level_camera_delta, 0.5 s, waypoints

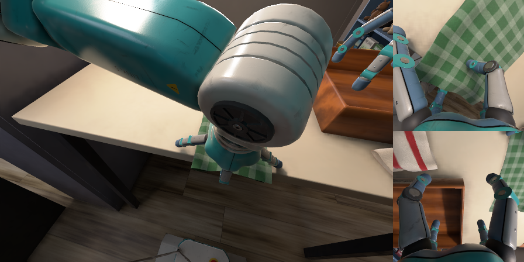R 301 125 238, 1 100 -1, -51 1 86, 120, tips 0 -66 123, 67 0 123, 0 67 123, -67 0 123. L 60 261 166, 7 94 33, 23 -34 91, 43, tips 0 28 124, 96 0 108, 0 -29 123, -92 0 112. Base. Head 14 49. Camera 267, 0 75 66, 100 0 0

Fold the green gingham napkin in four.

R500500500501501501499t500500500i499500500m500500499r500500500 L500498499500500500480t500489500i500500500m500509500r497500497 B499500499
